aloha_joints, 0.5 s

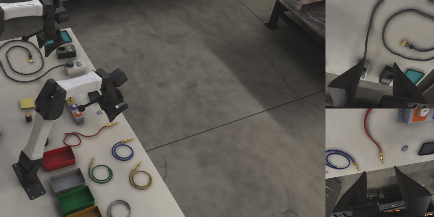R joints 10 24 79 59 89 12, 469 -219 903, 31 6 -95, 3 100 8, 75. L joints 1 24 74 82 90 -1, 397 295 928, 1 -1 -100, 2 100 -1, 75. Camera -201 -1339 2286, 47 53 -71, 81 -57 12
[0.013, 0.419, 1.285, 1.425, 1.563, -0.010, 1.00, 0.168, 0.426, 1.372, 1.025, 1.559, 0.211, 0.99]

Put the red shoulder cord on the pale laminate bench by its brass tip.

done
